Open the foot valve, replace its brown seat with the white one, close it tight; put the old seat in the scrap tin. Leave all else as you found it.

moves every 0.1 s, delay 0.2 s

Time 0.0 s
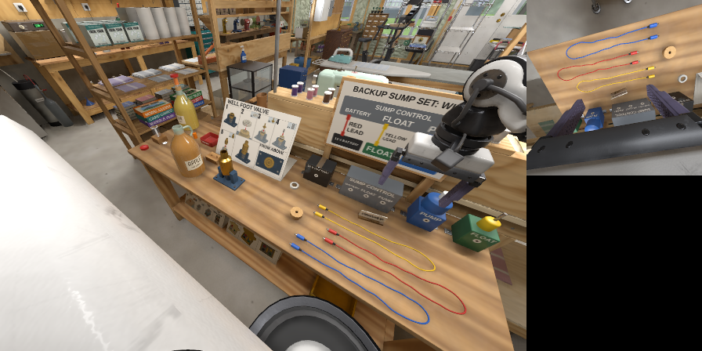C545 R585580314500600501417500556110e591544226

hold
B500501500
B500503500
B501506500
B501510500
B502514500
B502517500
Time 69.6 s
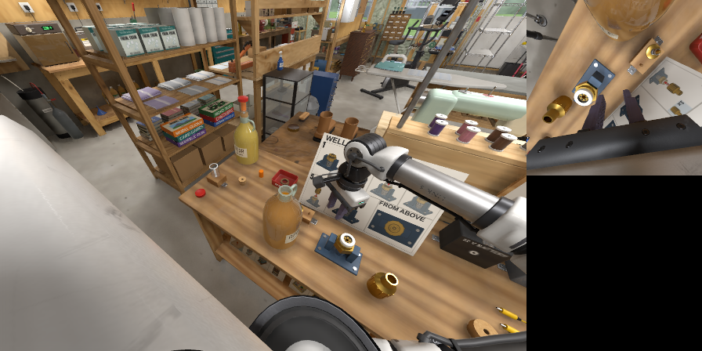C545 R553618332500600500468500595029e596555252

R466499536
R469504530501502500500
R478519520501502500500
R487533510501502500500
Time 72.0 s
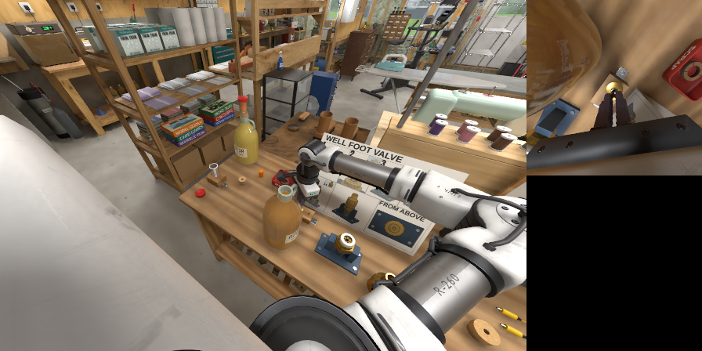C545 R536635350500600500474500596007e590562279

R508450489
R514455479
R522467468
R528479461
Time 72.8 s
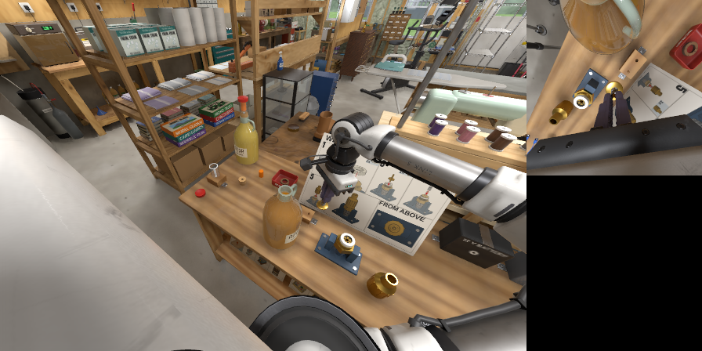C545 R551609328500600500474500596007e595551248

R527497461
R521502469
R513510481
R507516492
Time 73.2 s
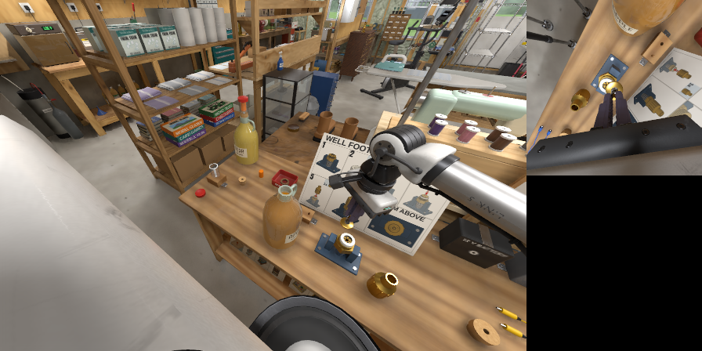C545 R562607312500600500474500596007e595554227

R502512498500500500500
hold
R500500500
R500500500
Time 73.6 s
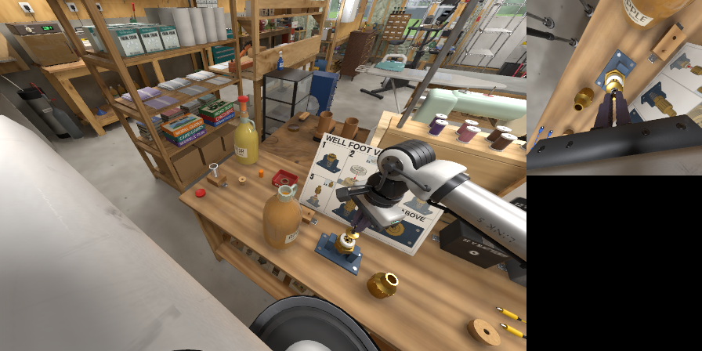C545 R564612309500600500474500596007e595557224

R500501500
R500507500
R501513501
R501515501
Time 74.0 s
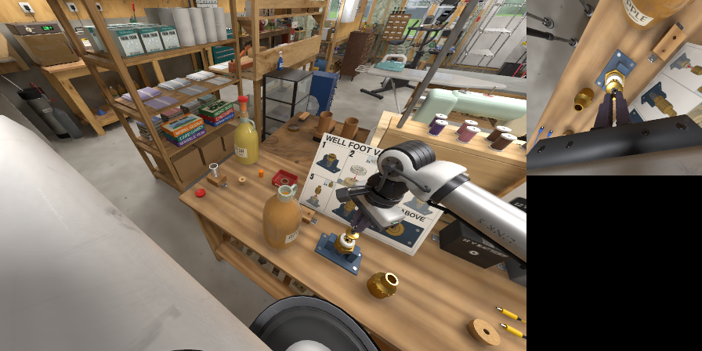C545 R564613309500600500474500596007e595557224

R500514500
R500513500
R500513500500500500523
R500508500
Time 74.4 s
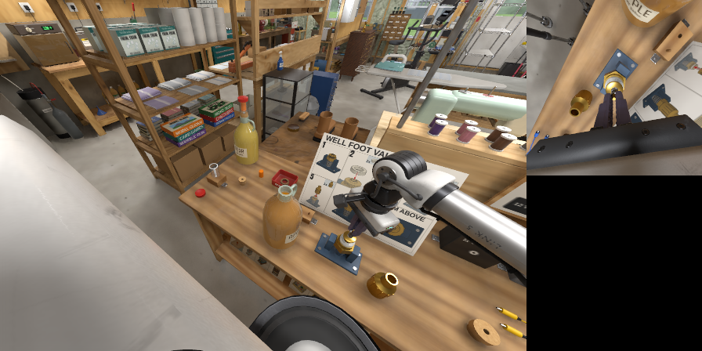C545 R564619309500600500474500596007e596560224

hold
hold
hold
hold
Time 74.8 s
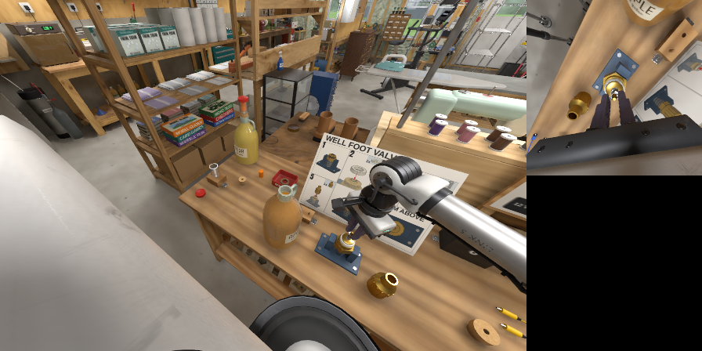C545 R564621309500600500474500596029e596561225

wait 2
R500491500
R501483499
R505479494500497500500
R509480488500493500540
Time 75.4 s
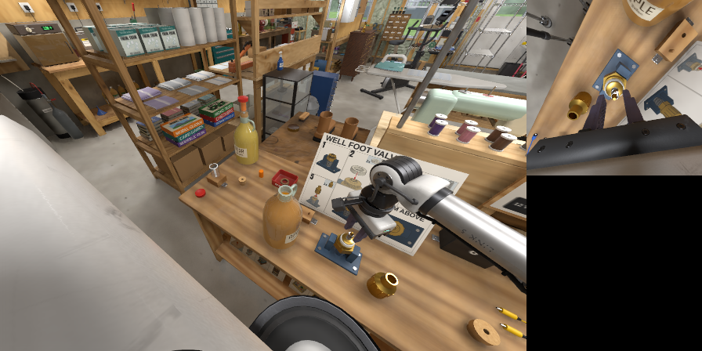C545 R564619309500600500474500596030e596560224

R516489480500488500540
R522500473500485500540
R525507469500483500540
R525508469500482500540
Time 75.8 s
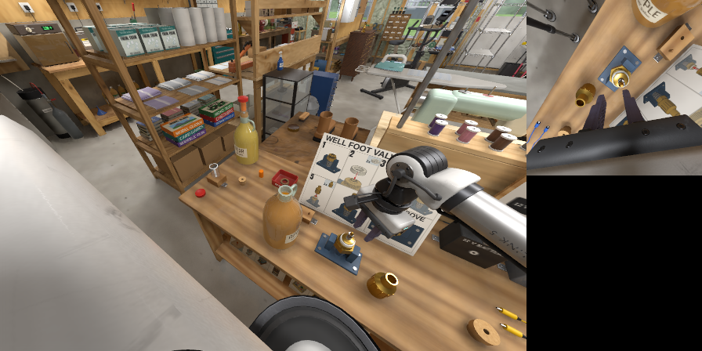C545 R569612303500600500462500592030e593562214

R525509469500482500531
R524513470500483500500
R520524475500486500500
R515533481499489500500
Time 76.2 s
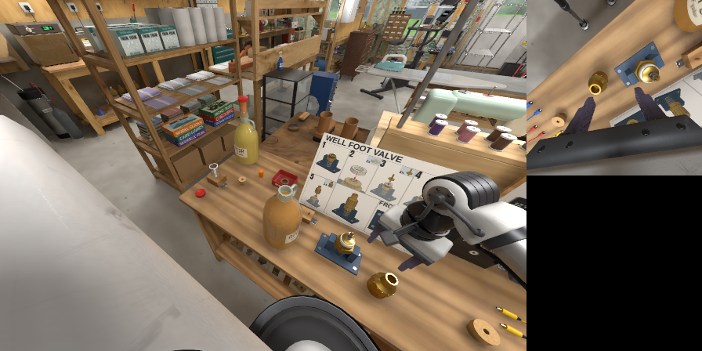C545 R580616290500600501439499579079e588570198

R508531490499494499500
R503523497500498499500
R500512499
R501504500500500500500
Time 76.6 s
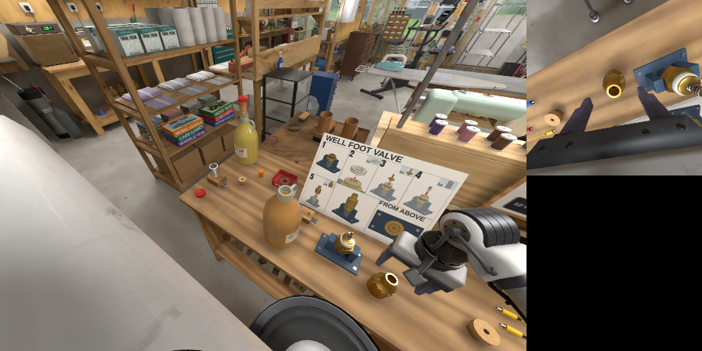C545 R585628283500600500429500571079e585578193

hold
R500500500
R499501500
R500509500
